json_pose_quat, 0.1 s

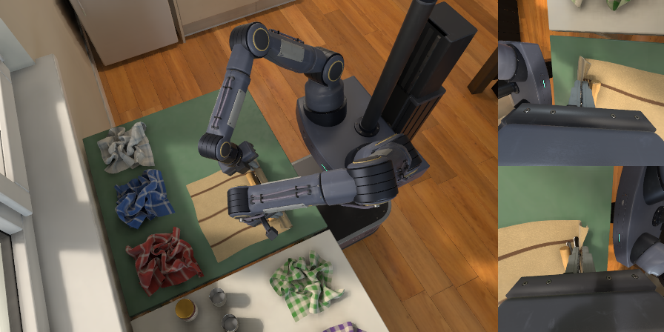R 428 -8 859, -49 1 -87, -87 3 49, 6. L 433 170 858, -49 2 -87, 87 -3 -49, 2. Base. Camera 651 490 1867, -19 -44 -88, -90 44 -3
{"right": {"position": [0.428, -0.008, 0.859], "rotation": [0.178, 0.672, -0.695, -0.182], "gripper": 0.006}, "left": {"position": [0.433, 0.170, 0.858], "rotation": [0.180, -0.697, -0.672, 0.175], "gripper": 0.002}, "base": [0.000, 0.000, 0.000]}

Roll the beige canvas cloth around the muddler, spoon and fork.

{"right": {"position": [0.437, -0.009, 0.856], "rotation": [0.199, 0.665, -0.691, -0.203], "gripper": 0.005}, "left": {"position": [0.442, 0.170, 0.856], "rotation": [0.203, -0.688, -0.667, 0.198], "gripper": 0.000}}
